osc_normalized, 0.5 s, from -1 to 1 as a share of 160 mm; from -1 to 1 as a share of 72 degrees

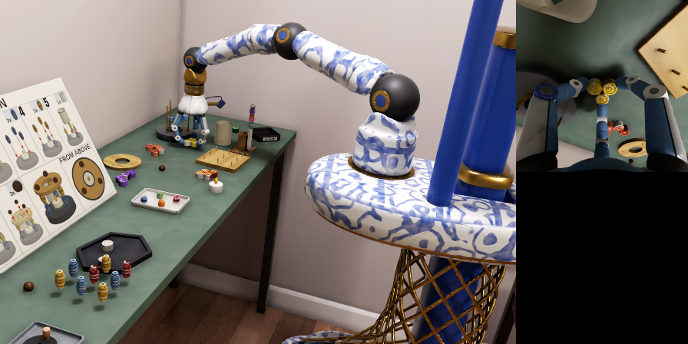R 621 -298 806, 0 0 -100, -5 100 0, 45, tips 0 -30 146, 26 15 146, -26 15 146. Base. Camera 159 1282 1405, 14 -91 -39, -98 -19 10

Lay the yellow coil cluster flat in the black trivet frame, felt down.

[0.000, 0.001, 0.119, 0.000, 0.000, 0.000, 0.58, 0.000, 0.000, 0.000, 0.000, 0.000, 0.000, 0.000, 0.000, 0.000, 0.000, 0.000, 0.000]
